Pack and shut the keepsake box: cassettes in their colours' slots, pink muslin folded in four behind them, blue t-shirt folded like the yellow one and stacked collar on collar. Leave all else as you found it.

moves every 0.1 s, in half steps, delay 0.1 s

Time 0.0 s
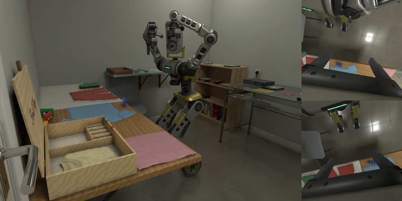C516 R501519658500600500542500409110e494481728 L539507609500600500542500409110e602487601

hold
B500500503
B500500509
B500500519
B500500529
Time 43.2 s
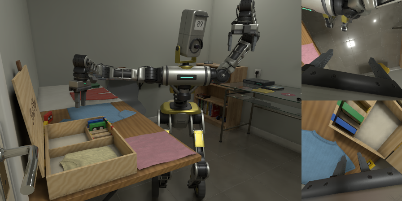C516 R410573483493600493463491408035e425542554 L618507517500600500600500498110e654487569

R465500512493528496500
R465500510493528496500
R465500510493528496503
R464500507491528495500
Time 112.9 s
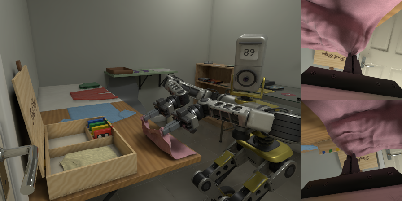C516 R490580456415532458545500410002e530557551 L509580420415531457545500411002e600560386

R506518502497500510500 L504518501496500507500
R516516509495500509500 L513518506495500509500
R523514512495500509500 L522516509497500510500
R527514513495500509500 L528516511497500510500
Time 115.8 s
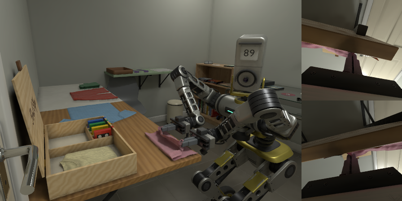C516 R511595466411501455545500411002e541540534 L529595429410501455545500410002e592545403

R492488498501500496500 L493488496503500497500
R490486497501500496500 L491484495503500497500
R488484498504500495500 L490484492502500494500
R487482496504500493500 L488484492502500492500
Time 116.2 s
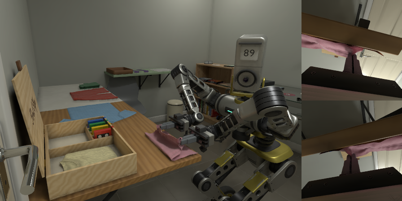C516 R509592465411505455545500411002e542538537 L528592428411505455545500410002e596543401

R485482495502500492500 L488482492504500493500
R482484496502500494500 L486482491504500495500
R482484496504500495500 L486484491502500494500
R483484494504500493500 L486484491502500492500
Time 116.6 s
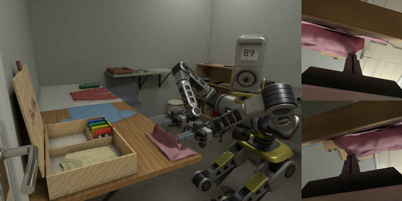C516 R505589464411510455545500411002e544535542 L525588426411510456545500411002e601540399

R481484494502500494500 L482482490504500495500
R479484493502500494500 L478484489503500497500
R475484492 L477486486501500496500
R473484491501500496500 L478484484502500494500
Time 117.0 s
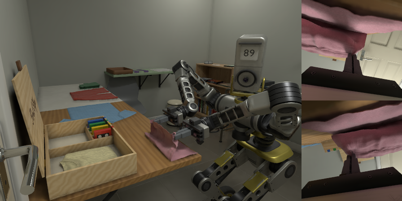C516 R501585463412515456545500411002e545534544 L520585424411514456545500411002e604539398

R475486492502500494500 L480486485504500495500
R478488495 L483488488503500497500
R485494499503502499500 L490494491
R493502502 L496500494
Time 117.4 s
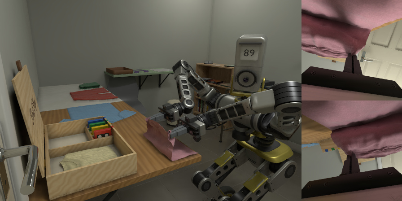C516 R497583461412518456545500411002e545533546 L516582421412518457544501410002e606538397

R501510504499502502500 L503510497497498501500
R506520508498502506500 L510520501497498503500
R511526510496502505500 L516526503496498505500
R513528511496502505500 L516528503496498507500
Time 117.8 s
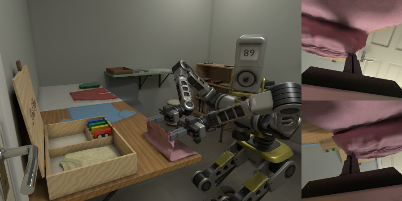C516 R499587462412514455545499411002e544535544 L518586422411514456544500410002e604540397

R513526511498502508500 L516526503496498507500
R513522511498502508500 L516524503498498508500
R513520511498502508500 L518520504498498508500
R513520511498502508500 L518520504496498507500
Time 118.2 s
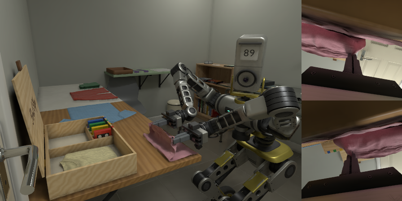C516 R501590463411509455545500411002e541538541 L521590423411509456544501410002e599543397

R513518511496502507500 L518518504496498507500
R515516511496502507500e497506482 L517516506496498505500
R515516511498502506500e503500478 L518514504496498505500e482500515
R511512510498502506500e506496477 L518514504498498506500e483494520
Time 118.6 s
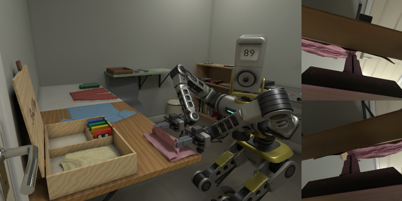C516 R505594465411503455545500411002e541539537 L525594425410503456544500410002e596544400

R510510509496502505500e507496477 L514510502498498506500e485494520
R510508509e509494478 L512510502e487494519
R506506508499502504500e508494484 L510506501497498501500e491494516
R504504506e504498487 L509504499499498502500e492498512
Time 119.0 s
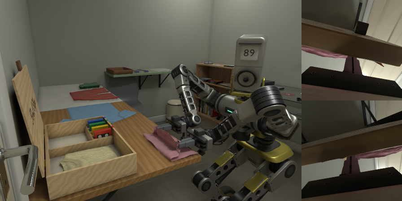C516 R507596466411500455545500411002e543538533 L526595426410500456544500410002e593543404

R503504505e502500494 L505504497499498502500
Re501500498
hold
hold
R503502505 L506502500
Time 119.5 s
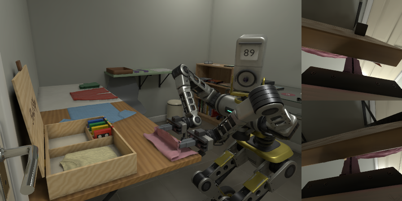C516 R507596466411500455545500411002e543538532 L527596426410500456544500410002e593543404

R509502505 L510502503
R511502506 L511502506
R509502505500500500522 L509502505500500500522
R506502502 L506502502
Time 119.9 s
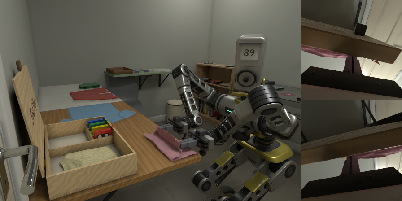C516 R509596467411500455545500411002e543538532 L528596427411500455545500411019e592543405

hold
hold
R502500501501500498500 L501500503501500498500
R508500502505502491500 L507502504505500491500
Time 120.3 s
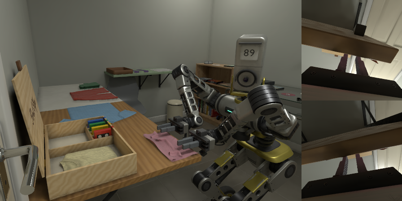C516 R510596467411501455545500411024e543538532 L529596427410500455545500410024e592543405

R513500506509502484500 L513500506508500482500
R518500510512500477500 L518500508513498475500
R522502511514500469500 L522502511516498470500
R526502511517500468500 L525502513517500468500
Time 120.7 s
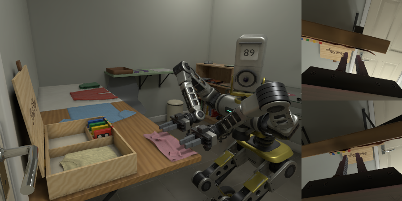C516 R514597469413524457544500410024e546533539 L533596430414524456545500411024e599539402

R527500513517500468500 L530500512515500467500
R531498514517500468500 L529498514515500467500
R531494514515500467500 L529494514517500468500
R529490514515500467500e520484547 L529490514517500468500
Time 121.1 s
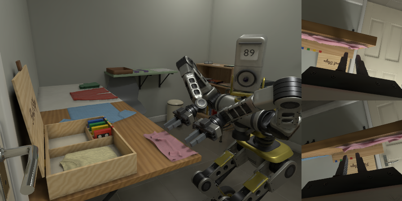C516 R521596472422549462544500410024e552527549 L540595433423550461545500411024e609535398

R527484513517500468500e510494545 L529484514517500468500
R523478512517500468500e508498540 L526478511517500468500
R520474509518502466500 L520474509517500468500
R515468507517502468500 L515470507515500467500
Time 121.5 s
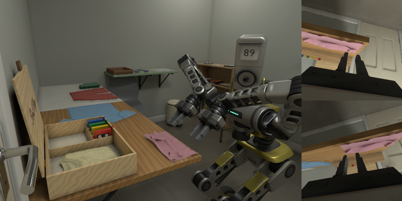C516 R525591474435569469544500410024e554525557 L545591435435569468545500411024e618533395

R511468506515500467500 L509468505514500469500
R505474504514498471500 L505472504515500473500e506496500
R502480501511500478500 L502478501511500478500e501498503
R502488501506500487500 L500488500506500487500
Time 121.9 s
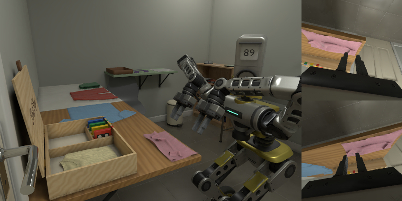C516 R527585475451584476544500410024e553526559 L546584436451584476545500411024e620532394

L500498500
hold
hold
hold
R498500499500504500500 L499500497501496498500
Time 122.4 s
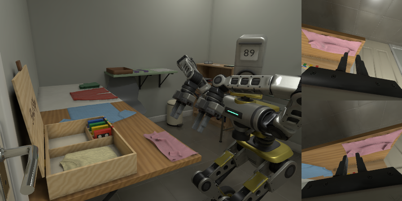C516 R527584475453585477544500410024e553527559 L546584436453585476545500411024e619533394

R494500498501506498500 L497500497503492499500
R492498499500510494500 L496500494503490497500
R492498499500512494497 L494498494504488495500
R490498499501516492500 L490498492506486494500
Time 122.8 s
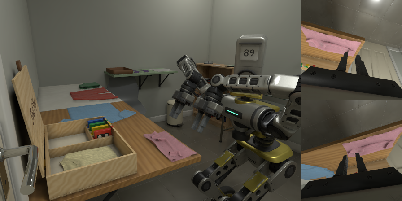C516 R525584475454587480538499407021e552527557 L545584435457587475551501414024e618532395

R487498500501518490500 L488498492508482494497
R485498499501520490500e501496479 L489498490508478494500
R484498499500524487500e501496477 L489498490509476492500
R484498497500526487500 L487498489511474491500
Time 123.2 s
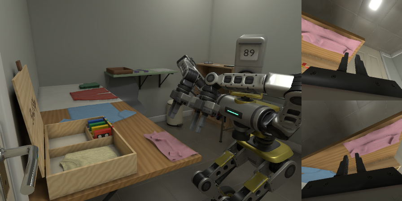C516 R522583474459590487522496403021e552526553 L542583433465590475564503424021e614532397

R482500498501526485497 L485500489511474491500
R484500497501526485500 L485500489509474490500
R484500497501526485500 L485500489509474490497
R484500497502526488500 L486500491511474491500
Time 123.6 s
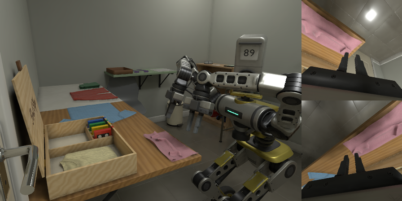C516 R518583474469595496499496400018e550528547 L539583430479595477580504441018e609533400

R482500498502526488500 L486500491511474491500e483500513
R482500496501526485500 L486500491509474490500
R484500497501526485497 L486500491509474492500
R485502495501526485500 L486500491511474493500
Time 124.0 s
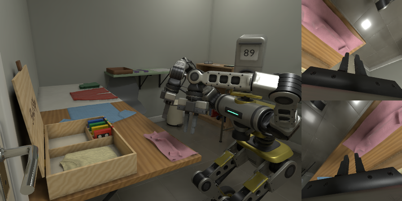C516 R515583473478598502481498402015e548530541 L536583428488597481590502456018e605533402

R485502495500526487500 L486500491511472491497
R485502493497528489500 L485502493511472493500
R485502493497528489500 L485502495510472495500
R484504492497528491500 L484504497511472497500
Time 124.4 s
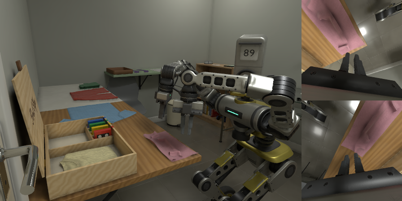C516 R511583472490599502459498409015e546534537 L532584426497599490598501478015e601536403

R484508492496528492497 L482506496510472501500
R484510491494528494500e497508484 L483508494510472501500
R484514492494528494500e496508488 L483510494510472501497
R482514492494528492500 L484514492510472501500
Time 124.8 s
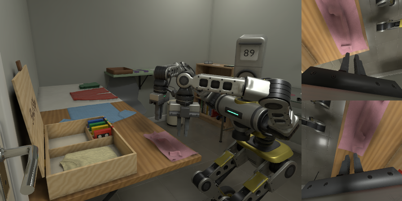C516 R508586470496600499442497418012e544536534 L529586425498600497600502498012e598538403

R482516492492528491500 L484516492512472502500
R484518492492528491500 L484518492512472502500
R484520492492528491503 L485520493512472502500
R484520492492528493500 L485520495510474501500e495508496
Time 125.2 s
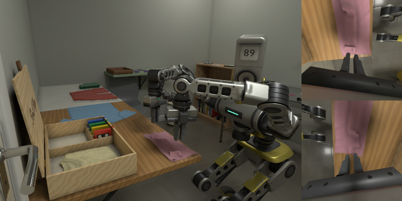C516 R503590468503600493424498435015e541540532 L525590423496600506598503522012e597541402

R484520492492526493496 L485520495510476501503e494506498
R485518493494522494500 L484518497510478501500
R488518492494520494496 L487518494508480501495
R490514492496516494500 L490514497508482501500
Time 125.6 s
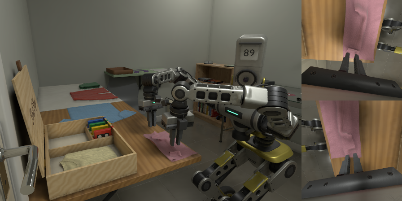C516 R501594467506599488415498448010e539543532 L522594422494599512593501536010e596543401

R490512497497514495500 L492512498506486502500
R495510496497510497500 L492510498504490501500
R494506498496508499500 L496506499504492501500
L498502499502496501500
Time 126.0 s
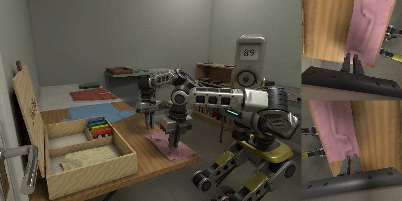C516 R499596466507599485411500455010e538545532 L521596422492599515589500545010e596545400

hold
hold
R499500496500498500500 L496500501500502500500
R498500493498496499500 L493502502502504501500
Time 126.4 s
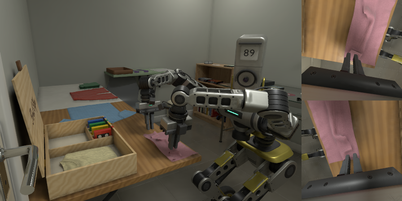C516 R499596466507599485411499455010e538545532 L520596422492599515590500545010e595545400

R497504491497492497500 L491504501502508501500
R496508488497492497500 L489506503504510501500
R496510488499492497500 L487508502504512501500
R497512491499490497503 L489510503504512501500
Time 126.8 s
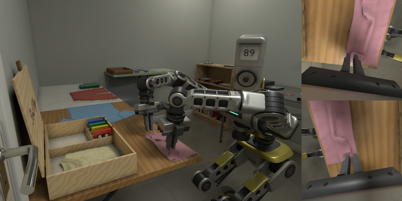C516 R498598463511598483414501449010e537548529 L518597422493598519593500537010e593547400

R499514491496490499500 L493514502504512501500
R500514494496492499500 L496516501502510501500
R501516498496494499500 L497516501502508501500
R500520500498496499500 L499520502502506501500
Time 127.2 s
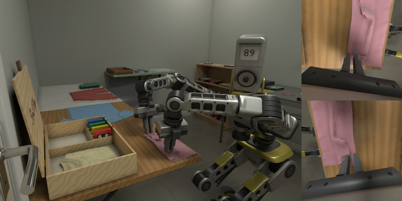C516 R498601462512597481417500445013e536551528 L517600423494598521595499530010e591550400

R500518500 L500520500
R500514500 L500516500
R500508500 L500510500
R500504500500500500497
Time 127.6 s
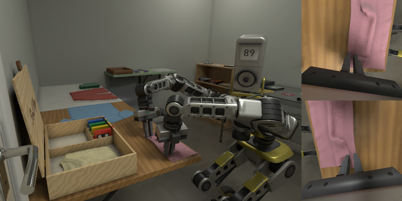C516 R498604462513597481417500444012e535552529 L517604423494598521596500529010e591551399

hold
hold
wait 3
R500500500500500500503 L500502500
R500502500 L499504502
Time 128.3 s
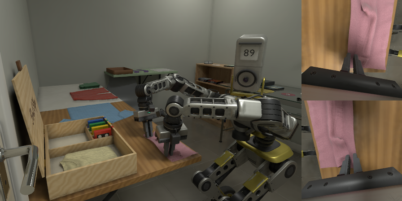C516 R498604462513597481417500444013e535552529 L517604423494598521596500530010e591551399

R500502500500500500497 L499504502
R500502500 L499504502
R500502500 L500504500
L500504500
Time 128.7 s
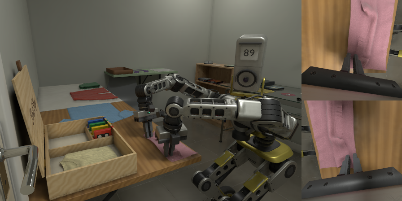C516 R498604462513597481417500444010e535552529 L517605423494598521596500529010e591551399

R500502500 L499506502
hold
R499504497500500500503
R499504497500500500503
R500502500 L500506500500502500503
